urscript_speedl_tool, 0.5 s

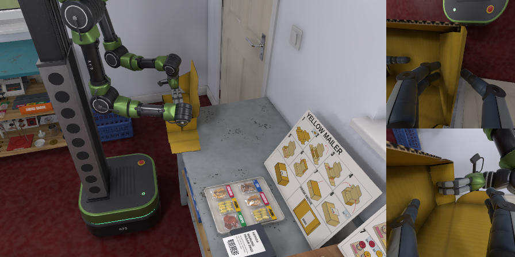R -97 894 1272, -16 18 97, -4 -98 17, 126, tips 0 -70 147, 12 74 146, -12 74 146. L -116 945 1386, 6 97 -24, -14 25 96, 36, tips 0 27 145, 12 -26 147, -12 -26 147. Base. Camera 977, -2 63 77, 100 3 0

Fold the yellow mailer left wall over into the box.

speedl(in_tool([0.000, 0.000, 0.000, 0.00, 0.00, 0.00]), a=5) # right
rq_move(0) # right
set_thumb([0.000, 0.000, 0.000]) # right
set_index([0.000, 0.000, 0.000]) # right
set_middle([0.000, 0.000, 0.000]) # right
speedl(in_tool([-0.002, 0.014, -0.005, 0.09, 0.04, -0.03]), a=5) # left
rq_move(248) # left
set_thumb([0.000, -0.046, -0.019]) # left
set_index([0.000, 0.033, -0.010]) # left
set_middle([0.000, 0.037, -0.013]) # left
set_base([0.000, 0.000, 0.000])
